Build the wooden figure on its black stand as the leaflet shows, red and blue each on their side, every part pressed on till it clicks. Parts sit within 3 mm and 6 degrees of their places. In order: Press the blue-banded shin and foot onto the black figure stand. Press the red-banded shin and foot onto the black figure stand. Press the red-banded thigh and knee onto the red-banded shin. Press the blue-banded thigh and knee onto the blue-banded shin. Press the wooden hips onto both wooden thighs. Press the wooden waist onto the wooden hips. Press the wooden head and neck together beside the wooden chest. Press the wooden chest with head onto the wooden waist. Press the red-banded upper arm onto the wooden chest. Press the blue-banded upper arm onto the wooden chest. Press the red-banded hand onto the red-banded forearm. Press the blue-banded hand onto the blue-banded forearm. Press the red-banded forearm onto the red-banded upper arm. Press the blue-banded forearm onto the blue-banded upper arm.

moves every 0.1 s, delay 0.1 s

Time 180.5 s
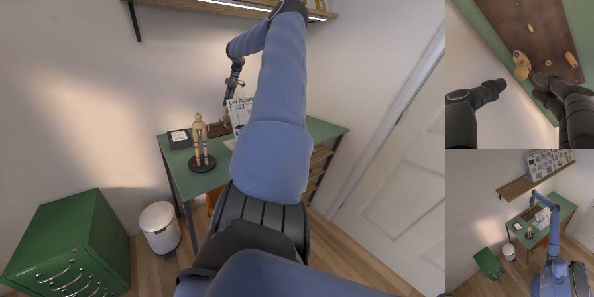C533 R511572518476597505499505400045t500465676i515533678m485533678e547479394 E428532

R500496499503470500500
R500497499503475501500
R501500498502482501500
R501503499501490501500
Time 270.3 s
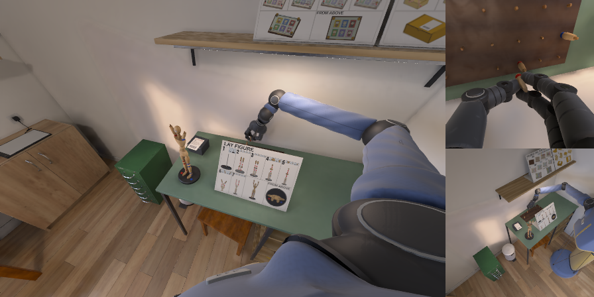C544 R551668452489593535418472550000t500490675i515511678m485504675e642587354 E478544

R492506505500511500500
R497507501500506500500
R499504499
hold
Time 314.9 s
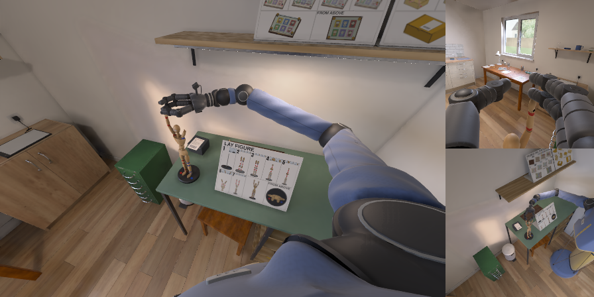C544 R440579395405503468468499595030t500473677i515525678m485526678e617599368 E478544

R498508499
R498509499
R498509499
hold
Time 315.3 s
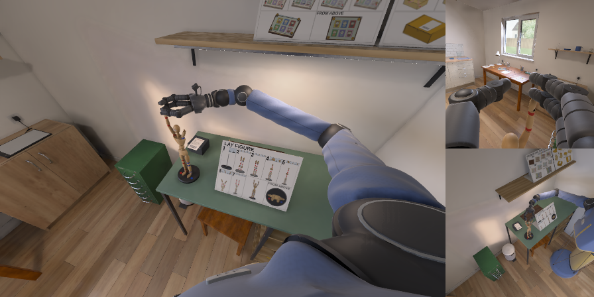C544 R440579395405502468468498595031t500473677i515525678m485527678e617600369 E478544

Rm500497499
hold
Rm500496499
R500504498
R501500497
R501496497m500496499
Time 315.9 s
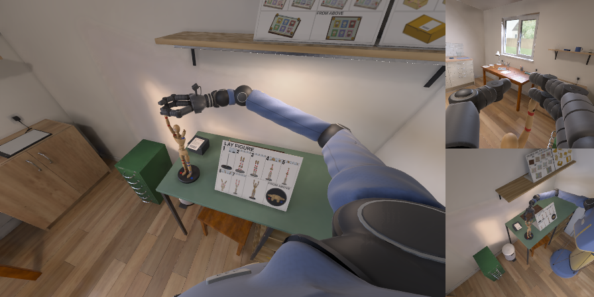C544 R440579395405502468468498595030t500473677i515525678m485526678e617600369 E478544

R501493497
R500491498
R499491500m500499500e500493502
R496493506500500499500m500501501
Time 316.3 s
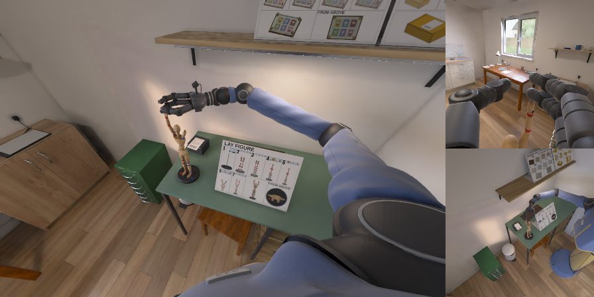C544 R440577394405503468468500595029t500473677i515525678m485523677e617599368 E478544

R494496513m500502501
R494503513501500498500
R495510508
R497517502501500498500m500501500
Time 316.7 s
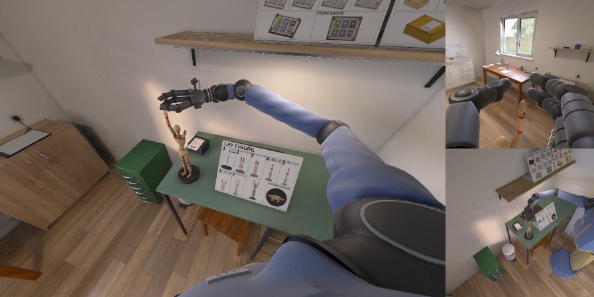C544 R439577400406505468468500595029t500473677i515525678m485525678e614597371 E478544

R499523499501500497500
R500526498501500497500
R500528498501500497500e503503498
R499526498501500497500e502501499
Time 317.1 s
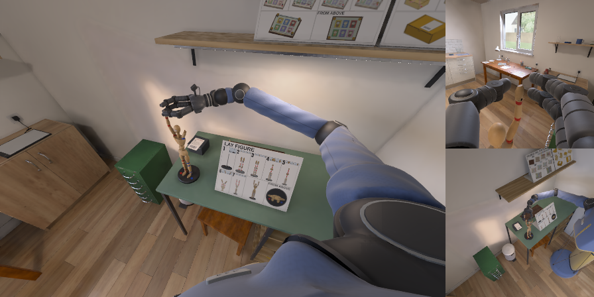C544 R439588400406508467467500595030t500473677i515525678m485525678e615599370 E478544

R499522499
R499516499501500498500
R499510498
R499502498
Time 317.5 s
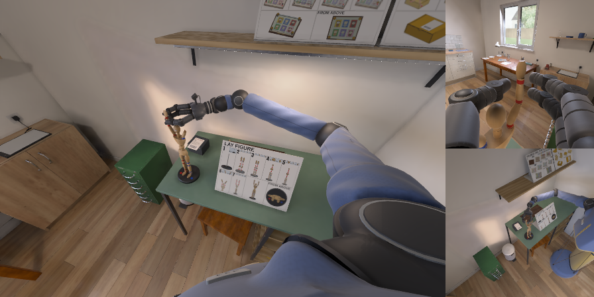C544 R439596400406511468467500595030t500473677i515525678m485525678e615599369 E478544

R499500498
hold
hold
Rt500505500i500494500m500495500
hold
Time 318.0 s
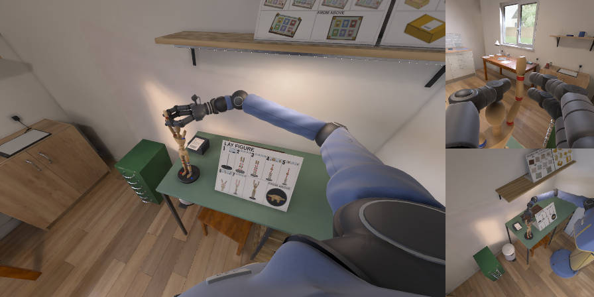C544 R439597400406512468467500595030t500473677i515525678m485525678e615599369 E478544

R499499499t500505500m500495500
Rt500505500i500494500m500494500
Rt500505500i500494500m500495500
Rt500505500i500494500m500494500
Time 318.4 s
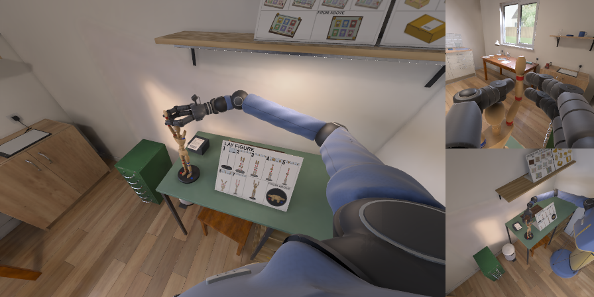C544 R438597401406512468467500595014t500481676i515517678m485518678e615599369 E478544

Rt500505500i500494500m500494500
Rt500501500i500499500m500499500
Rt500506498i500495498m500495498
Rt500512495i500491496m500491496
Rt500516492i500488494m500487494
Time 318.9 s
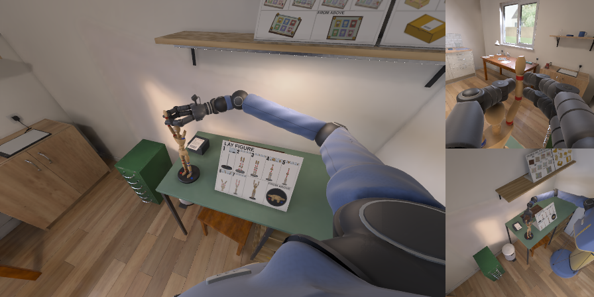C544 R438597401406512468467500595011t500482677i515515679m485516679e615599369 E478544

Rt500515493m500488495
Rt500516493i500488495m500487495
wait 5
R500498498
R500497498
R499496498
R499496499
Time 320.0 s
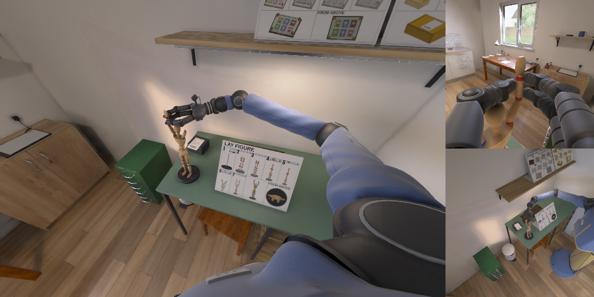C544 R439597400406512468468500595008t500484676i515514678m485515678e615599369 E478544

hold
R500496498500500500500
R499496498
hold
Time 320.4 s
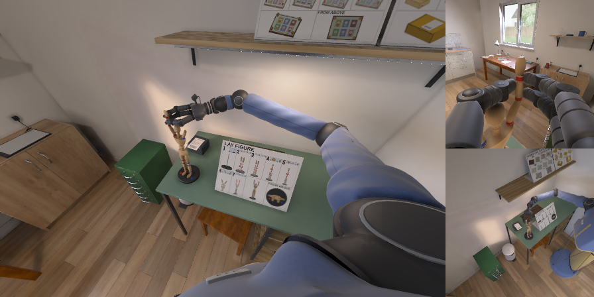C544 R439597400406512468468500595008t500484676i515513678m485515678e615599369 E478544

Rt500512496i500491497m500490497
R499498498t500504499i500497499m500497499
R499499498t500499500i500501500m500501500
R499500498t500498500i500502500m500502500
Rt500497500i500503500m500503500
Rt500496500i500504500m500504500
R500500499t500492500i500510500m500509500
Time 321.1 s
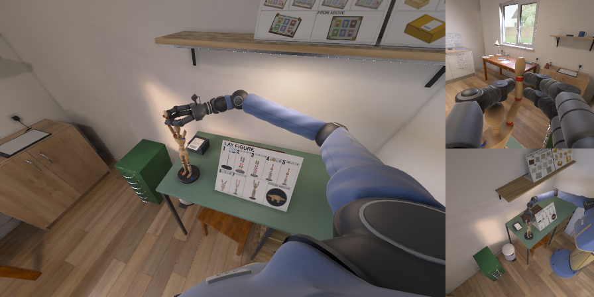C544 R438597401406512468468500595014t500480677i515516678m485518678e615599370 E478544

R504498500t500494500m500507500
R510496502
R519495507500501500500
R526497512500502500500t500499500
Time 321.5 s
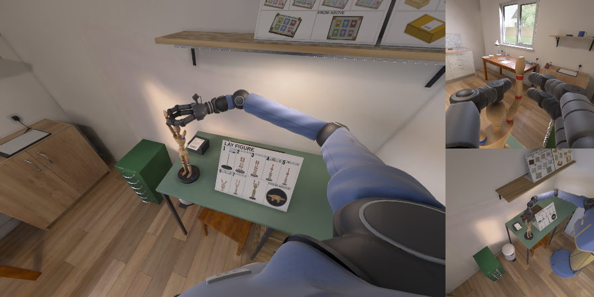C544 R442596402406512468468500595029t500474677i515525678m485525678e618598368 E478544

R533505520500504499500e526492487
R537514527500506499500e528492485
R539520532500509499500
R539525533500510499500
